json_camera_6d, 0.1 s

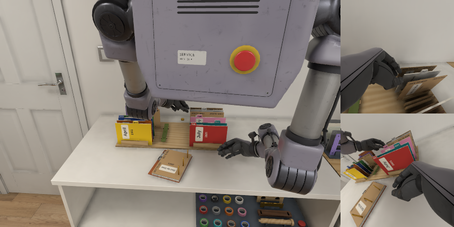R 221 166 992, -87 42 25, 12 -32 94, 4, tips 15 37 125, 21 57 125, 5 57 125, -12 57 122, -30 58 110. L 89 -22 1248, 77 59 23, -9 46 -88, 10, tips 15 -34 124, 22 -59 125, 5 -59 125, -11 -40 66, -27 -38 59. Base. Camera 690, -2 -89 -46
{"right": {"position": [0.221, 0.166, 0.992], "rotation": [-0.475, -0.848, -0.235, 0.115, -0.325, 0.939], "gripper": 0.004, "thumb": [0.015, 0.037, 0.125], "index": [0.021, 0.057, 0.125], "middle": [0.005, 0.057, 0.125], "ring": [-0.012, 0.057, 0.122], "little": [-0.030, 0.058, 0.110]}, "left": {"position": [0.089, -0.022, 1.248], "rotation": [0.628, -0.661, -0.410, -0.087, 0.463, -0.882], "gripper": 0.010, "thumb": [0.015, -0.034, 0.124], "index": [0.022, -0.059, 0.125], "middle": [0.005, -0.059, 0.125], "ring": [-0.011, -0.040, 0.066], "little": [-0.027, -0.038, 0.059]}, "base": [0.000, 0.000, 0.000]}

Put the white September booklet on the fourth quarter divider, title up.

{"right": {"position": [0.221, 0.166, 0.992], "rotation": [-0.474, -0.848, -0.236, 0.116, -0.325, 0.939], "gripper": 0.004, "thumb": [0.015, 0.037, 0.125], "index": [0.021, 0.057, 0.125], "middle": [0.005, 0.056, 0.125], "ring": [-0.012, 0.057, 0.122], "little": [-0.031, 0.058, 0.110]}, "left": {"position": [0.102, -0.019, 1.248], "rotation": [0.628, -0.662, -0.409, -0.087, 0.463, -0.882], "gripper": 0.010, "thumb": [0.015, -0.034, 0.124], "index": [0.022, -0.060, 0.125], "middle": [0.005, -0.060, 0.125], "ring": [-0.011, -0.040, 0.066], "little": [-0.027, -0.038, 0.060]}, "base": [0.000, 0.000, 0.000]}
